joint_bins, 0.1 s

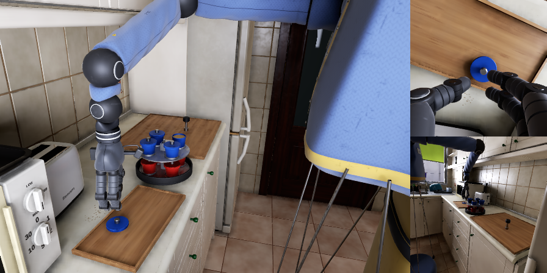R joints 93 -4 -114 93 -66 2 73, 635 226 989, 0 0 -100, -41 91 0, 24, tips 0 -24 176, 15 23 178, -15 23 178. Torso joints 901. Base. Camera 155 759 1462, 35 -86 -38, -92 -39 4

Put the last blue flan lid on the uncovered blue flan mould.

127 127 128 127 128 128 128 42 128 128 128 128 128 128 128 128 128 128 128 128 128
